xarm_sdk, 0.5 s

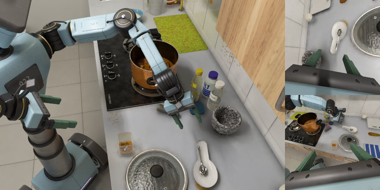R 380 -49 387, 33 69 -65, 93 -36 9, 110. L 671 284 164, 60 -2 -80, -71 -49 -51, 70. Camera 829 -299 976, -37 55 -75, 84 55 0
right.set_servo_cartesian([380.4, -49.4, 387.5, 172.2, -48.9, 74.8])
right.set_gripper_position(850)
left.set_servo_cartesian([671.5, 284.2, 163.6, -147.5, -17.7, -66.5])
left.set_gripper_position(539)

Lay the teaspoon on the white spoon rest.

finish()
